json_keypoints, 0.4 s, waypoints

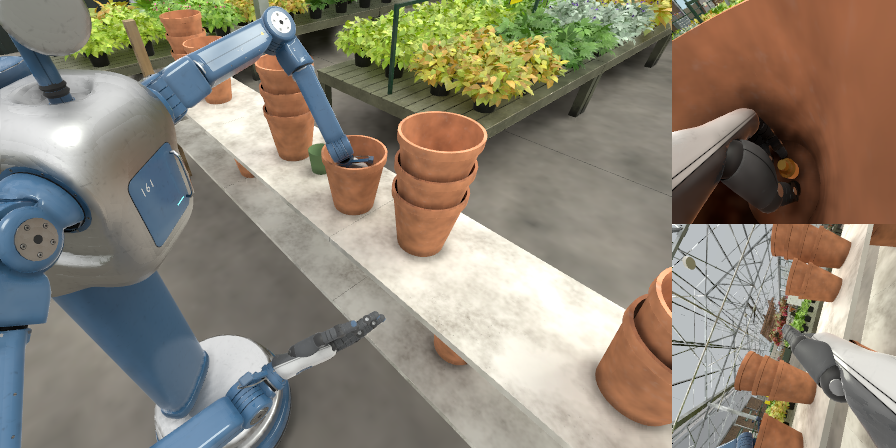R 536 -89 1153, 5 93 35, 99 -2 -10, 40, tips 79 147 105, 38 200 143, 6 218 145, -25 206 138, -55 171 125. L 603 567 959, 10 -22 -97, -25 -95 19, 29, tips 21 -31 177, 22 -100 178, 9 -62 105, -14 -57 94, -30 -55 85. Camera 640 -580 1863, -9 73 -68, 99 10 -3
{"right": {"points": [530.0, -200.9, 1110.6, 506.2, -88.4, 1156.1, 566.1, -89.3, 1150.0], "thumb": [78.7, 147.4, 105.2], "index": [37.6, 199.6, 142.9], "middle": [6.2, 218.1, 145.0], "ring": [-24.8, 205.6, 138.0], "little": [-55.4, 171.1, 125.5]}, "left": {"points": [590.2, 593.7, 1075.8, 596.4, 543.8, 964.1, 608.6, 590.1, 954.8], "thumb": [21.3, -30.9, 176.5], "index": [21.6, -100.2, 177.9], "middle": [8.9, -62.0, 105.4], "ring": [-14.3, -57.3, 93.7], "little": [-30.4, -55.4, 84.8]}}

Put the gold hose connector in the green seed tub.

{"right": {"points": [530.8, -200.7, 1110.9, 506.7, -88.1, 1156.1, 566.5, -88.8, 1149.8], "thumb": [78.4, 147.5, 105.4], "index": [38.0, 203.3, 137.4], "ring": [-24.9, 205.7, 137.9], "little": [-56.2, 174.2, 120.6]}, "left": {"points": [591.7, 596.6, 1074.6, 598.1, 549.2, 962.7, 608.4, 588.2, 954.3], "thumb": [21.3, -35.9, 176.5], "index": [21.4, -94.7, 177.9], "middle": [8.6, -61.7, 105.4], "ring": [-13.7, -57.0, 93.4], "little": [-30.2, -55.3, 84.6]}}
